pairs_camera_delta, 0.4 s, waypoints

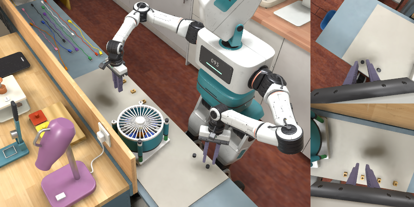R -194 -84 1677, -1 69 72, -62 -57 54, 26. L 242 253 1430, -7 84 54, -97 -18 15, 31. Base. Camera 1272, 1 -69 -72

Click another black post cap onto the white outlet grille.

R: position x=+0 y=+0 z=+0 | L: position x=+0 y=+26 z=+26 rotation rx=-0.4 ry=+0.4 rz=-0.4 | base forward=+0 left=+0 turn_left=+0.0
